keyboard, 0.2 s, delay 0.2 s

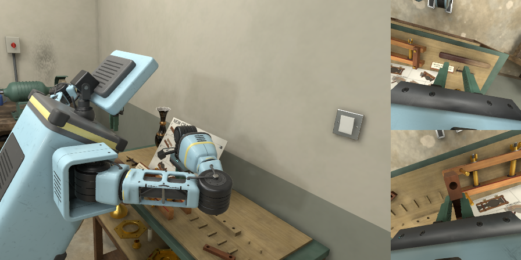R -24 553 1043, -6 99 11, -54 -12 83, 20. L -359 448 1364, 1 100 -1, -61 1 79, 32. Base. Camera 1487, 2 30 95, 100 -7 0

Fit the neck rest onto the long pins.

R> a10 w16 q1 j1 x20
